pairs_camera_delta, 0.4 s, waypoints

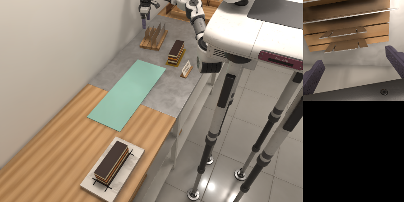R -36 -536 1614, 1 67 74, -21 73 -65, 110. Base. Camera 984, -2 -67 -74

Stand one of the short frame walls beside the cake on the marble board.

position x=+1 y=+1 z=+31 rotation rx=+0.9 ry=+3.4 rz=+3.6
